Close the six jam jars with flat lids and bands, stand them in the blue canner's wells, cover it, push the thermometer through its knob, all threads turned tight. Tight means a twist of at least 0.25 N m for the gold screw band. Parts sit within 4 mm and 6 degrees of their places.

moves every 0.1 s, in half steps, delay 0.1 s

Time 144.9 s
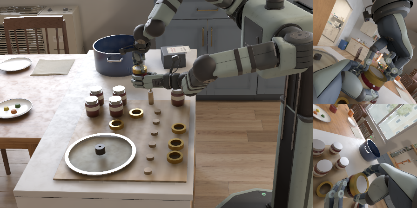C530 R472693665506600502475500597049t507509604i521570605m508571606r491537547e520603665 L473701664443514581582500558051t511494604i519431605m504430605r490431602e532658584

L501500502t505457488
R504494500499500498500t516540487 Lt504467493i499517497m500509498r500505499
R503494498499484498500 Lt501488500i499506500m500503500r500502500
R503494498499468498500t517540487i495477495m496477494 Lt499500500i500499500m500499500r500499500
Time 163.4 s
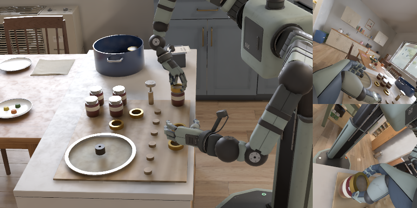C530 R509723681500600498570498428050t512510605i520572605m505573605r492536546e513610705 L509684545489514598599500511071t512502604i517420605m503419605r489419603e583635516

R501506502 L503498501
R501510502500504500500
R501510502500522500500
R502508503500546500500
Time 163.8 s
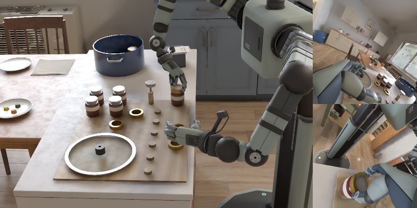C530 R509724681501600498565498424050t512509605i519571605m506572605r492536547e513611707 L509684545489514598599500511071t512502604i517420605m503419605r489419603e583635516

R502508506500576500500
R502508506500600500500 L500498507
R502508506500614500500 L492500522500502500500
R502508506500614500500 L484502541500504500500
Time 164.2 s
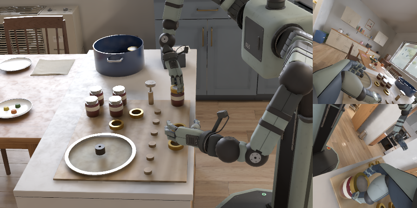C530 R510724681499600499506499400050t512509604i519571605m506572605r492536547e520611723 L509684546489514598599500511071t512502604i517420605m503419605r489419603e582635516

R502508506500594500500 L468508576500506500500
R503504508500564500500 L458514605500510500500
R502496506500536500500 L450518625500512500500
R500482504 L449518631500512500500
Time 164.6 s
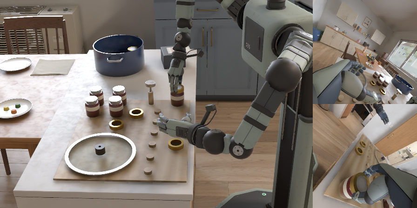C530 R510724681499600499458499409050t512509604i519571605m506572605r492536547e525613731 L501687566496514599600500504071t512502604i517420605m503419605r489419603e570634521

R494454499500494500500 L449516631500512500500
R485430491498480501500t505541487i498480497m500479495 L452516629500512500500
R464416481498456501500 L452516629498512501500
R442412473500434500500 L450516630498512501500
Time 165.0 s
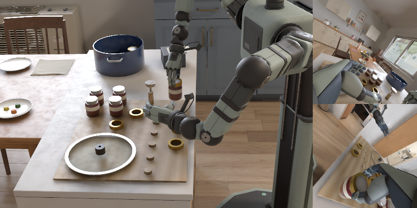C530 R505712680499600498472498404050t513509605i519571605m506572605r492536547e529601725 L491691593505514599600500495071t512502604i517420605m503419605r489419603e554637533

R422414464502414499500 L448518629500512500500
R413422461502402499500 L448520629500512500500
R411436458500398500500 L448518629500512500500
R414450458499396498500 L450516630500512500500
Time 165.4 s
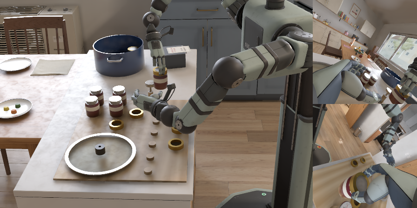C530 R487696672500600499537499407050t513509605i519571605m506572605r492536547e523599711 L480695621515514598599500485071t512502604i517420605m503419605r489419603e541645549

R422468464500396500500 L453516630500510500500
R436480470500396500500 L457516625500510500500
R457488478500398500500 L471514614498508501500
R478492488501400502500 L487512601498504501500
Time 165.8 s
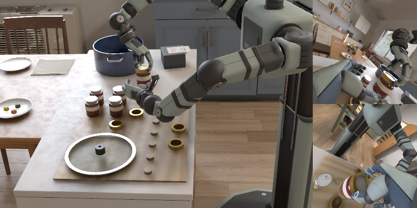C530 R473692666502600498591498458050t513509605i519571605m506572605r492536547e509613695 L471699647522514596597500477071t512502604i517420605m503419605r489419603e534656569

R494494494501402502500t502540487i499479497 L503510586500502500500
R502494496501412502500 L514508570
R505496497503434501500 L515504550
R504496500503458501500 L512502533
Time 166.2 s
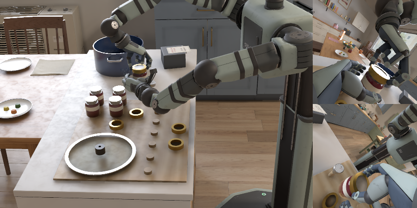C530 R472692665502600499598499519050t512509604i520571605m507572605r492536547e507618682 L472701662524514596597500476071t512502604i517420605m503419605r489419603e533659579

R504498500500480500500 L508502516
hold
R504498500500500500500 L503498498
hold
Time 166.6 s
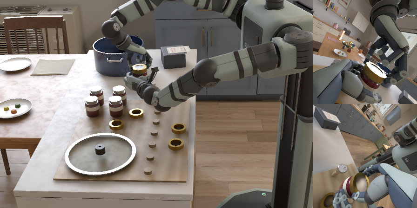C530 R472692665502600499596498528050t511509604i520571605m507572605r492536547e507619680 L472702665523514596597500476071t512502604i517420605m503419605r489419603e532660580

R504496500t505540487m499479495
hold
R506496498
R508496497e501498494 L505496497
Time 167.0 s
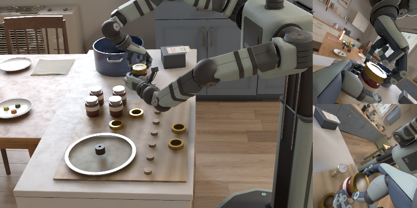C530 R472692665502600499596498528050t512509604i520571605m507572605r492536547e507619680 L472702665523514596597500476071t512502604i517420605m503419605r489419603e532660580

hold
hold
L503498498
hold
hold
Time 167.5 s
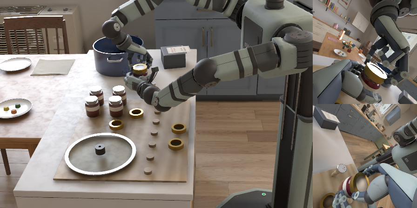C530 R472692665502600499596498528050t512509604i520571605m507572605r492536547e508618679 L472701664523514596597500476071t512502604i517420605m503419605r489419603e532659580

Lt500495500i500505500m500503500r500502500
Lt500493500i500506500m500505500r500504500
Li500506500m500505500
Lt500494500i500506500m500505500r500504500
Lt500494500i500506500m500505500r500504500
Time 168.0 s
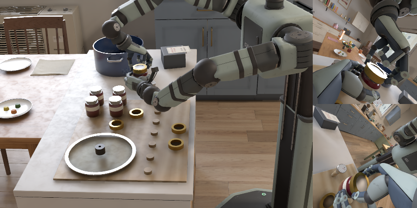C530 R472692665502600499596498528050t512509604i520571605m507572605r492536547e508618679 L472701664523514596597500476059t512496604i517426605m503424605r489422603e532659580

Lt500494500i500506500m500505500r500504500
Lt500499500i500501500m500505500r500504500
Rt505540487m499479495 Lt500498501m500501500r500505500
Lt501482499i500509500m500504499r500507500
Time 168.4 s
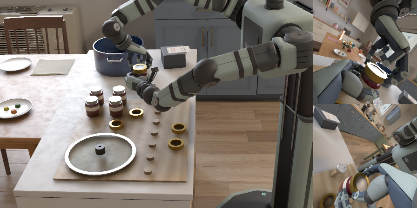C530 R472692665502600499596498528050t512509604i520571605m507572605r492536547e508618679 L472701664523514596597500476055t512495604i517428605m503428605r489427603e532659580

Lt502467494i500518498m500508498
Lt504458488i500524496m500512498r501506499
hold
R504496500500512500500 L503498498500498500500t503459488i499525496m501512498
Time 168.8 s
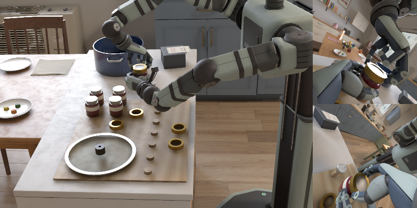C530 R472692665502600499596498528050t513509605i520571605m506572605r492536547e508618679 L472701664524514596597500476051t513492605i518429605m503428605r489429602e532660580

R504496500500532500500 L504498495500494500500
R504496500500558500500 L505498497500488500500
R506496501501584502500 L504498500500484500500r500506499
R506496501501598502500 L504498500500482500500
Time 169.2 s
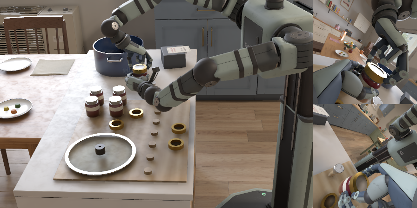C530 R472692665502600499600498498050t513509605i520571605m506572605r492536547e508616688 L472701664518514597598500482051t513492605i518429605m504428605r490429602e532657578

R507496500498604501500 L506498498500480500500
R506496498498606501500 L507498496500480500500
R506494498500604500500 L505498497500482500500
R506494498500606500500 L505498497500482500500
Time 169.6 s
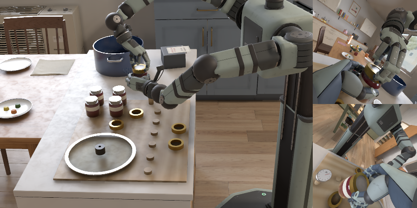C530 R472692665501600499572499430050t513509605i520571605m506572605r492536547e513609703 L472702664504514599600500496051t513492605i518429605m504429605r489430602e532654577

R506494498498606501500 L505498497500480500500
R506494498498604501500e547466558 L506498498500480500500
R504494500498606501500 L506500498500480500500
R504494500500606500500 L506500498500480500500
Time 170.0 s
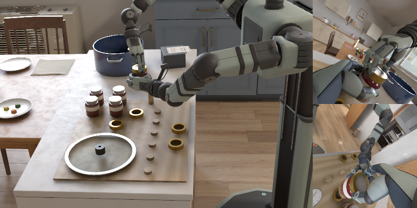C530 R472692665500600499504499400050t512509604i520571605m506572605r492536547e523601715 L473701664491514599600500509051t513493605i518429605m504429605r489430602e532653576

R504494500500606500500 L506500498500480500500
R505494497500606500500 L505500497500480500500
R505496497501606502500 L505500497500480500500
R505496497501604502500 L505500497500482500500
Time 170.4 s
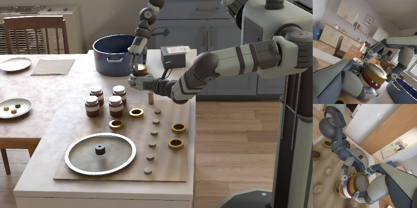C530 R473692665500600499441499420050t512510604i520572605m506572605r492536547e529595716 L473701664478514597598500522051t513493605i518429605m504429605r489430602e532653577

R503494498501602502500e500466412 L503500498500482500500
R502494496501600502500e493476397 L503500498500482500500
R502494496501600502500 L503500498500480500500
R502496496501600502500 L503500498500480500500
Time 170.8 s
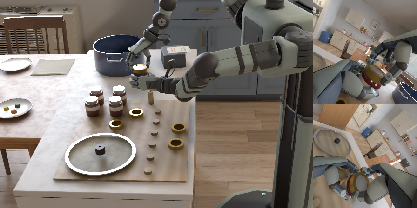C530 R473692665499600500401499490050t513510604i520572605m506573605r492536547e529588693 L473701664465514592593500536051t513493605i518430605m504429605r490430602e532654579

R503494498501602502500 L504500500502480499500
R503494498501604502500 L504500500502482499500
R503496498501606502500 L504500500500482500500
R503496498501600502500 L504502500500482500500
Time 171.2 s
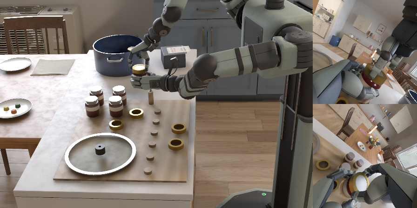C530 R473692665500600501420499559050t514510605i520572605m506572605r492536547e528592671 L473701664452514587588500548051t513493605i518430605m504429605r490430602e532656581

R503496501500582500500 L503502501500484500500
R503498501500562500500 L504502502500488500500
R504496502500542500500 L501500502500492500500
R506494501500528500500 L501500502500494500500
